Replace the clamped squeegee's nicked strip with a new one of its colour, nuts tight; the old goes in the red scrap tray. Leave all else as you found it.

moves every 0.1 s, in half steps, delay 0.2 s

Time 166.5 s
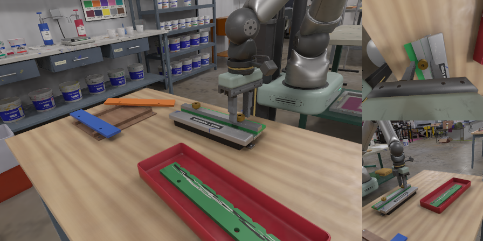C526 R538570394500600500423500437039e609460419

R500498500500384498500
R500500500500384500500
R500500500498384500500
R500500500500382500500
R500498500500384500500
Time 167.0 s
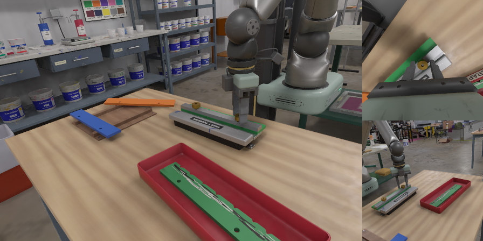C526 R538570394500600501523501403039e602456428

R500500500500384498500
R500500500500384498500
R500500500500384500500
R500500500500382500500
R500500500500384500500
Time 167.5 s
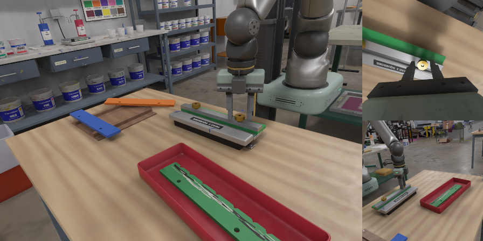C526 R538570394500600501597500477039e596454434

R500500500498384500500
R500500500498398500461
R500500500500480500500
R500500500500566500500
R500500500500604500500
